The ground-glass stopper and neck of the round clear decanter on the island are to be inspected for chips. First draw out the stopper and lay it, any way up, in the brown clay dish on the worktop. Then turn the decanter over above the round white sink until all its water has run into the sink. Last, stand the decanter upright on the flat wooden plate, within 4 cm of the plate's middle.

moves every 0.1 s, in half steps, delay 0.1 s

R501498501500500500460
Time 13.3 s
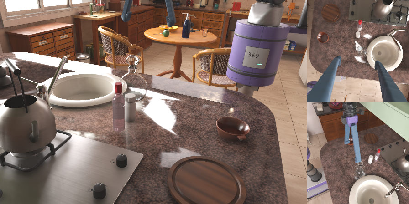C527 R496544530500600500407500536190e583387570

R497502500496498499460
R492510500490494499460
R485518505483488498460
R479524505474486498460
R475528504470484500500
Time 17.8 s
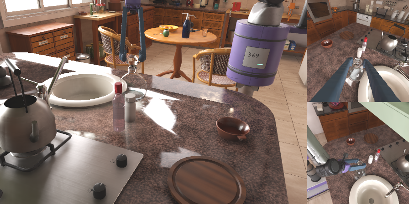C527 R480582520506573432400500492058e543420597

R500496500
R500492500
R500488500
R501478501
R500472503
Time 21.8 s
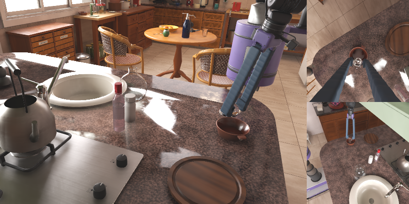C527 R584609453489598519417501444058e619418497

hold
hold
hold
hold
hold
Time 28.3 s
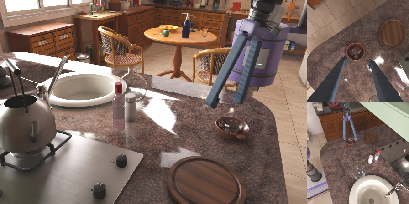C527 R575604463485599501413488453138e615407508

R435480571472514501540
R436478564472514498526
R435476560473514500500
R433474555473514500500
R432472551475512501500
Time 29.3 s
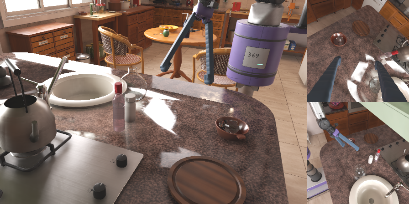C527 R539593495480586454405471487190e581395554

R440480559476514503500
R442484561473514503500
R445486561473514503500
R448490560472516501500
R446494559470518503500
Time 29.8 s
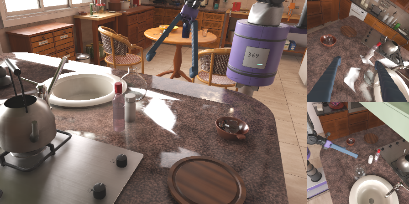C527 R523589511471572437405469508190e562403577

R447500555468520503500
R453506549469522501500
R457512542470522500500
R461518534470522500500
R460526532469522499500
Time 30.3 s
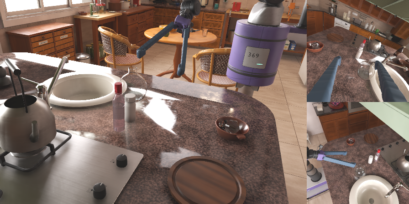C527 R510591525458553426409475534190e540425601

R463530529469524499500
R470534527472524498500
R474540525474526498500
R479546526474526498500
R483548528476524500500
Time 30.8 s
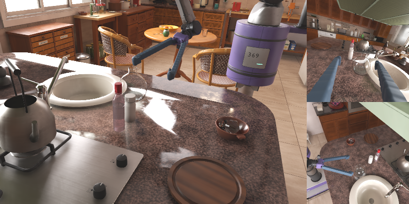C527 R501601532443534426419490558190e524459614

R489544527480522501500
R495534523484518499500
R499522516490512499500
hold
hold
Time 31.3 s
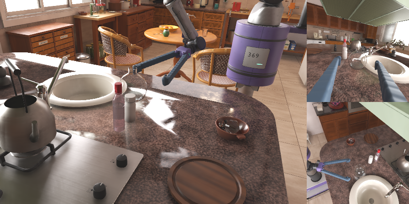C527 R498611538432524431429501570190e518490616

hold
hold
hold
hold
R499498499
hold
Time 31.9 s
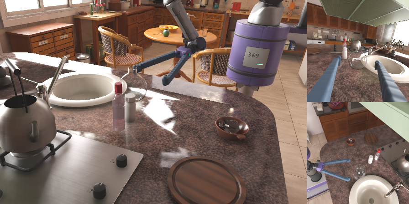C527 R498611538432524431429500570190e518490616

hold
hold
R487504485
R470512470
R454518453
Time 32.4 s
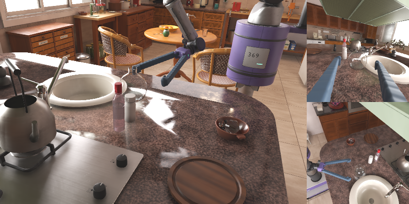C527 R496612536432524431429500570190e517490613

R445520444503502500500
R441520440
R439518439
R439518442
R444516446
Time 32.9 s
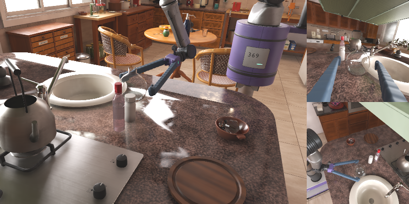C527 R480618520432524431429500570190e518489592

R454514455
R464510465
R472506472
R478506477500502500500
R487502488
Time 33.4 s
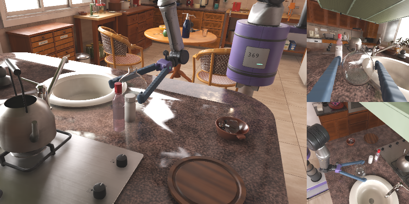C527 R469622508432524431429500570190e519489578

hold
hold
hold
R500498500500500500460
R500498500500500500460
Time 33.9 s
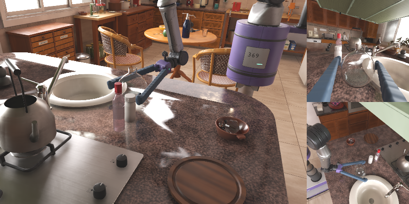C527 R468622507431524432429500571190e520490576

R500498503500500500460
R500498503500500500460
R501498501500500500490
R501498501500500500490
R501498501500500500490
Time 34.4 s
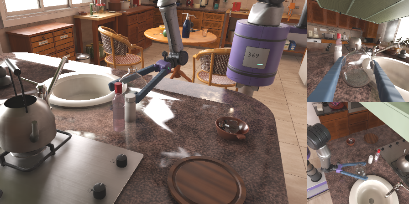C527 R468622507431524432429500571150e520490576

R501498501500500500490
R501496501
R501492501
R499484501
R499470501
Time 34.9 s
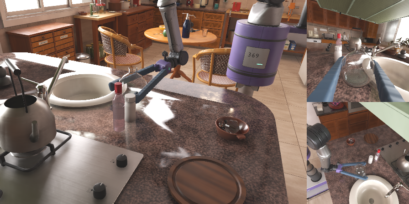C527 R468622507431524431429500571149e520490576

R501458501
R501448501503500497500
R501448501
R500464500
hold
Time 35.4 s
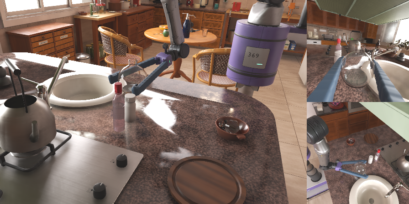C527 R468611508431525432430500571149e521479576

hold
hold
R489484506496504496500
R472474510490510488500
R455466513485514484500
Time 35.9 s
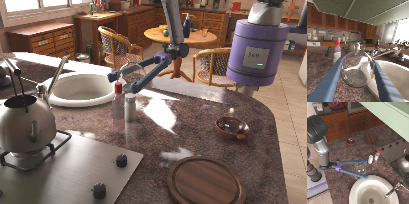C527 R466609508430523432431504572149e521478576

R444462517481516482500
R436464517476518481500
R431468516476520481500
R431470516476520481500
R430470515475520483500
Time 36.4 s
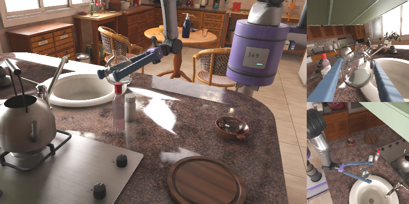C527 R449601512424521439446531578149e523471576

R430470517474520481500
R433472517475520480500
R436470517476520481500
R441472517475520483500
R450476514472518483500
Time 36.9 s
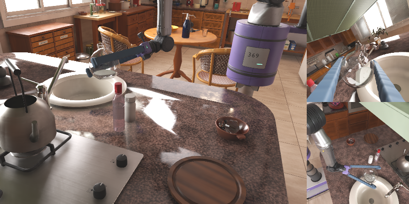C527 R430595516417519447467559574149e525466574

R458480510472514483500
R472484507472512483500
R482486505469510483500
R492490503468510484500
R497494503468508484500
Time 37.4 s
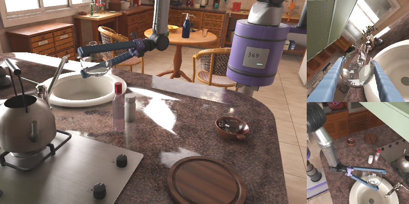C527 R421591517414518452485582556149e526465572

R501494501467506486500
R501494501467504486500
R500494503468504484500
R501494501468506484500
R501494501468506484500
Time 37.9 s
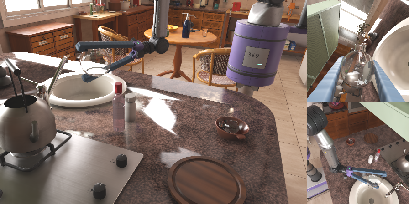C527 R420591517414514451500596527149e524468572

R500494500467504486500
R499494501467504486500
R499494504468504484500
R499494504468504484500
R497494506468502484500
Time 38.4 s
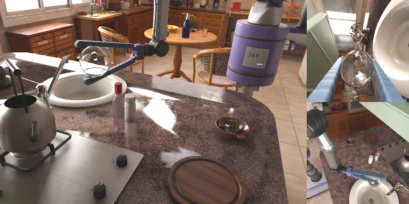C527 R420591517413510451514599494149e524472572

R498496509468502484500
R498494509468502484500
R498492509467502486500
R496494510467502486500
R496496513468502484500
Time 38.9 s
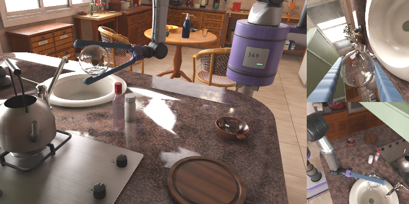C527 R419591519413505451527589462149e522476574

R495494514468502484500
R495492514468502484500
R494494516468502484500
R495494517468502484500
R495494517470500486500
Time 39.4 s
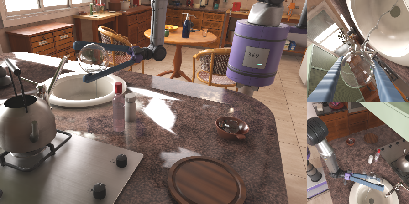C527 R417591523413501451537568436149e521480577

R495494517474500487500
R496496516477500490500
R496494513480500490500
R496494513480500490500
R495494514480500490500
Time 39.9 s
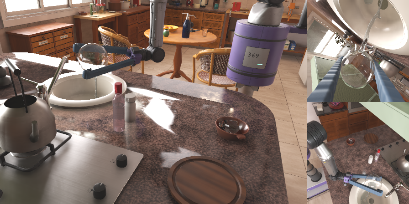C527 R415590527413498451543546422149e520484581

R495494514478500491500
R495496514480500490500
R496496516480500490500
R498496514481500491500
R498496511485500492500
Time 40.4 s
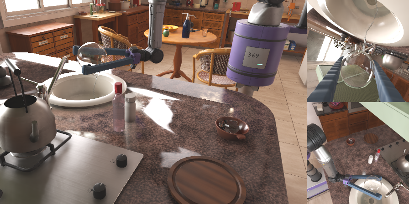C527 R414590531413496451546525415149e519486584

hold
hold
hold
hold
hold
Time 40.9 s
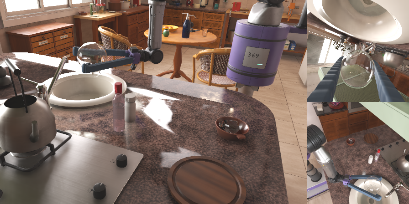C527 R414590531413495451547520414149e519487585

hold
hold
R503494497507500501500
R505494491514500505500
R506496484524500509500
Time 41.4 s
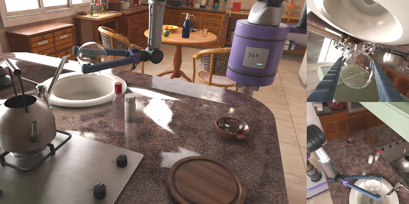C527 R414590531413495451546523415149e519487585

R506496481530500511500
R509496481533500511500
R511496483533500511500
R509496481533500511500
R506496481535500513500
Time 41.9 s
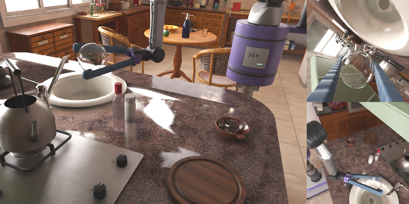C527 R416590525413499451541552426149e520484581

R506494484535500513500
R508494485533500511500
R509496487533500511500
R509498487535498513500
R506496487535498513500
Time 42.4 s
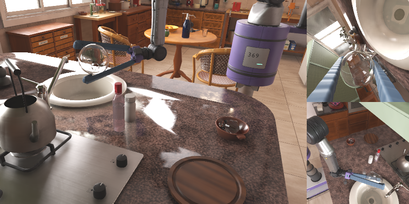C527 R418591521413503451532579447149e521480576

R505494491533498511500
R507494493533498511500
R507496493534498510500
R508494488533498511500
R512486481535496513500
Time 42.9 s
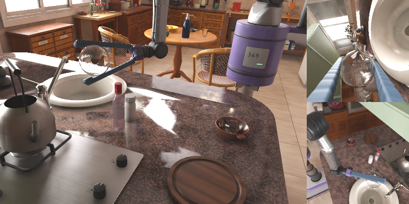C527 R419591518413507451521595477149e523475573

R518478468535496513500
R526472454533496511500
R535464438532496513500
R542454424530496514500
R546448420529496513500
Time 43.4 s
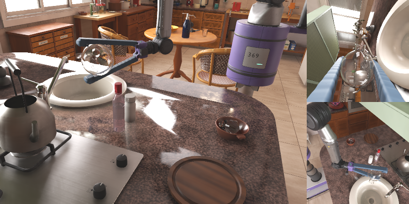C527 R426584505414511450507599509149e527466564

R547446419527494511500
R547446419526494513500
R549446420526494513500
R549446420526494513500
R549444420526494516500
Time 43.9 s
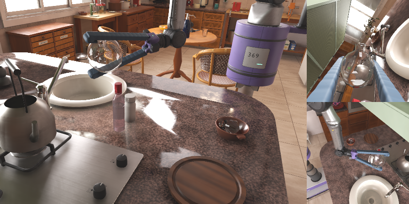C527 R439571482414512450493594534149e540452544

R549448420526494516500
R550450418526494513500
R551452417526494513500
R553456418526492513500
R553462415526492513500
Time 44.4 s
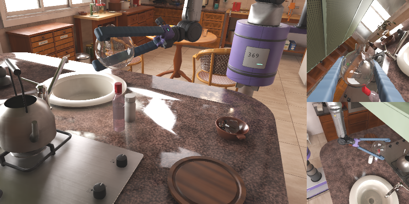C527 R453558459415512448477580556149e556440528

R556470415526494513500
R558478415525494514500
R561488415523494513500
R561500415523494510500
R564510418523496507500
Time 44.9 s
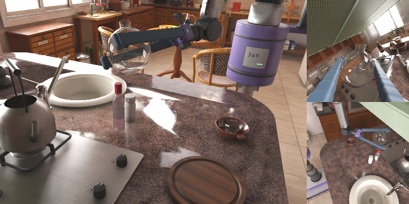C527 R469554435416512447463560571149e573435513

R566520422520496508500
R563530425520496508500
R563538428519496506500
R565546432519496503500
R564550436519496503500
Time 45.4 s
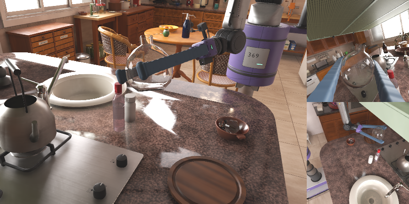C527 R486563413416515447457542580149e589441496

R561556439519496503500
R560558441516496504500
R560560443516496504500
R558562445517496502500
R558562445517494502500
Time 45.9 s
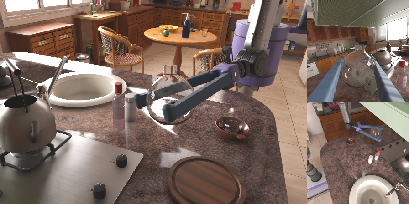C527 R503581396416519448453525585149e603455482

R558562448516494504500
R558564448516494504500
R558566448514494502500
R560566449514494502500
R559562453514492502500
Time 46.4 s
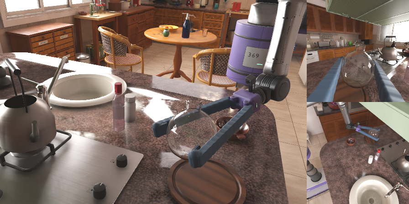C527 R519600381417522448449511586149e616472471

R556556456514492502500
R542542468510494501500
R530528479506494500500
R517512491504496498500
hold
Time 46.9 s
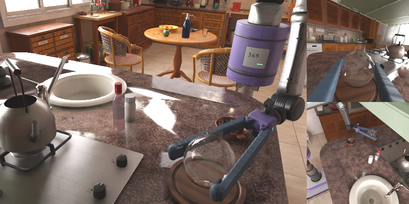C527 R531614372419524447446501584149e625487466

hold
hold
hold
hold
hold
